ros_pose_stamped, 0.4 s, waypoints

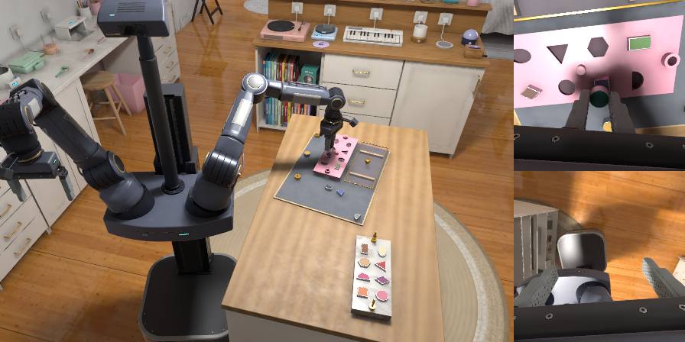R 395 -203 1285, 0 0 -100, 0 -100 0, 110. L -211 628 960, 1 0 -100, 79 -61 1, 25. Base. Camera 1144 317 1983, -76 1 -65, 2 100 -1
right_pose: {position: {x: 0.3949, y: -0.2031, z: 1.2846}, orientation: {x: -1.000, y: 0.000, z: 0.000, w: 0.000}}
right_gripper: {position: 0.1100}
left_pose: {position: {x: -0.2110, y: 0.6280, z: 0.9597}, orientation: {x: 0.898, y: 0.440, z: 0.002, w: 0.004}}
left_gripper: {position: 0.0245}
base: {forward: 0.0000, left: 0.0000, turn_left: 0.000}

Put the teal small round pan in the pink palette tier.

right_pose: {position: {x: 0.3948, y: -0.2028, z: 1.2847}, orientation: {x: -1.000, y: 0.000, z: 0.000, w: 0.000}}
left_pose: {position: {x: -0.2554, y: 0.6534, z: 0.9450}, orientation: {x: 0.897, y: 0.441, z: 0.000, w: -0.001}}
left_gripper: {position: 0.0000}
base: {forward: 0.0001, left: 0.0000, turn_left: 0.000}
